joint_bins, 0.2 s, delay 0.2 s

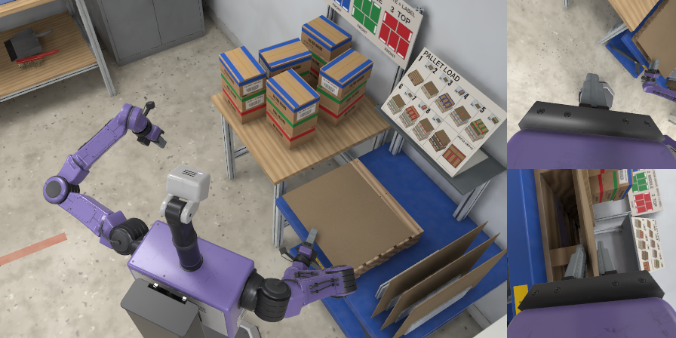R joints 60 37 51 86 -77 97 26, 552 -230 -17, 100 2 1, -1 0 100, 24. L joints 142 86 68 115 68 114 -8, 446 362 389, 34 -19 -92, -7 -98 18, 0. Torso joints 684. Base. Camera -400 -431 1705, 54 27 -80, 43 -90 -2

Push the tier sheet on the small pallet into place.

125 126 128 134 124 137 119 64 128 128 128 128 128 128 128 1 128 128 128 128
